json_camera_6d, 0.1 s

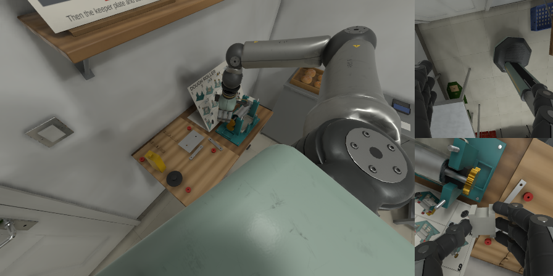R 86 -114 762, -3 48 88, -19 86 -47, 28, tips 0 -24 144, 23 20 147, 0 21 147, -23 21 146. L -521 230 74, 2 55 84, 81 -50 31, 126, tips 0 76 145, 23 -74 147, 0 -74 147, -23 -74 147. Base. Head -36 56. Camera 767, 0 -55 -83
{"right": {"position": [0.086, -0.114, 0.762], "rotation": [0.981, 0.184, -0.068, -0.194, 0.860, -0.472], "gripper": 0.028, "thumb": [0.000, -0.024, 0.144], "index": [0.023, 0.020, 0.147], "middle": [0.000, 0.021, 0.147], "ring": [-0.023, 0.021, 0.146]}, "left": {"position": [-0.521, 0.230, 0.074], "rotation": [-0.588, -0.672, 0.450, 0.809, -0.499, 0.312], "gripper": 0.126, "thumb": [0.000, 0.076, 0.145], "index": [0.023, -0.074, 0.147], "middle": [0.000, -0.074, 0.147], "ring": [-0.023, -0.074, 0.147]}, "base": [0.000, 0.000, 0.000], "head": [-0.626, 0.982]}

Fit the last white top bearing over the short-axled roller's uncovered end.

{"right": {"position": [0.123, -0.132, 0.773], "rotation": [0.873, 0.444, -0.201, -0.487, 0.772, -0.409], "gripper": 0.013, "thumb": [0.000, -0.009, 0.140], "index": [0.023, 0.013, 0.144], "middle": [0.000, 0.011, 0.144], "ring": [-0.023, 0.013, 0.144]}, "left": {"position": [-0.521, 0.230, 0.074], "rotation": [-0.588, -0.673, 0.449, 0.809, -0.498, 0.312], "gripper": 0.126, "thumb": [0.000, 0.076, 0.145], "index": [0.023, -0.074, 0.147], "middle": [0.000, -0.074, 0.147], "ring": [-0.023, -0.074, 0.147]}, "base": [0.000, 0.000, 0.000], "head": [-0.623, 0.981]}
